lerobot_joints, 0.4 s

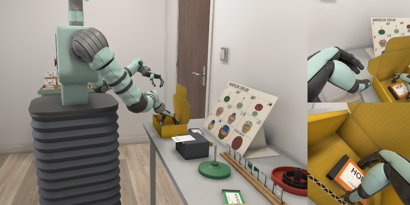R joints 39 1 -57 68 22 -89 102, 463 39 17, 0 -1 -100, 99 -14 0, 71, tips 12 -3 104, 18 80 105, 3 80 105. L joints 19 19 20 96 97 -105 42, 479 257 218, -10 -74 -67, -99 14 0, 24, tips 13 -21 104, 18 -58 105, 3 -58 105. Torso joints 355. Base. Camera -92 -1267 515, 33 91 -24, 94 -34 0
{"right_j1.pos": 38.5, "right_j2.pos": 1.5, "right_j3.pos": -57.2, "right_j4.pos": 68.5, "right_j5.pos": 21.6, "right_j6.pos": -88.7, "right_j7.pos": 101.7, "right_grip.pos": 88, "right_thumb_x.pos": 12.2, "right_thumb_y.pos": -3.3, "right_thumb_z.pos": 104.5, "right_index_x.pos": 17.8, "right_index_y.pos": 80.5, "right_index_z.pos": 105.4, "right_middle_x.pos": 3.3, "right_middle_y.pos": 80.1, "right_middle_z.pos": 105.3, "left_j1.pos": 19.5, "left_j2.pos": 19.1, "left_j3.pos": 20.1, "left_j4.pos": 96.4, "left_j5.pos": 97.2, "left_j6.pos": -105.5, "left_j7.pos": 42.0, "left_grip.pos": 29, "left_thumb_x.pos": 12.9, "left_thumb_y.pos": -21.5, "left_thumb_z.pos": 104.1, "left_index_x.pos": 17.8, "left_index_y.pos": -57.8, "left_index_z.pos": 105.2, "left_middle_x.pos": 3.4, "left_middle_y.pos": -57.6, "left_middle_z.pos": 105.2, "t1.pos": 354.9, "forward.pos": 0.0, "left.pos": 0.0, "turn_left.pos": 0.0}

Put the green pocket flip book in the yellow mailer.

{"right_j1.pos": 38.0, "right_j2.pos": 2.1, "right_j3.pos": -54.7, "right_j4.pos": 74.5, "right_j5.pos": 24.0, "right_j6.pos": -95.2, "right_j7.pos": 101.3, "right_grip.pos": 90, "right_thumb_x.pos": 12.2, "right_thumb_y.pos": -3.3, "right_thumb_z.pos": 104.5, "right_index_x.pos": 17.7, "right_index_y.pos": 81.4, "right_index_z.pos": 105.3, "right_middle_x.pos": 3.3, "right_middle_y.pos": 81.2, "right_middle_z.pos": 105.2, "left_j1.pos": 19.5, "left_j2.pos": 19.1, "left_j3.pos": 20.1, "left_j4.pos": 96.3, "left_j5.pos": 97.1, "left_j6.pos": -105.5, "left_j7.pos": 41.9, "left_grip.pos": 29, "left_thumb_x.pos": 13.1, "left_thumb_y.pos": -21.1, "left_thumb_z.pos": 104.2, "left_index_x.pos": 17.7, "left_index_y.pos": -58.0, "left_index_z.pos": 105.3, "left_middle_x.pos": 3.4, "left_middle_y.pos": -57.6, "left_middle_z.pos": 105.2, "t1.pos": 355.4, "forward.pos": 0.0, "left.pos": 0.0, "turn_left.pos": 0.0}
